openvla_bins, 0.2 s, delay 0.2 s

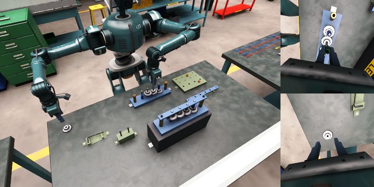R -431 125 829, 5 69 72, 46 62 -63, 46. L 84 -69 963, 7 69 72, 44 62 -64, 15. Base. Camera 779, -6 -69 -72

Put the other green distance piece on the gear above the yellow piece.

128 128 128 128 128 128 107 128 128 128 128 128 128 0 128 128 128
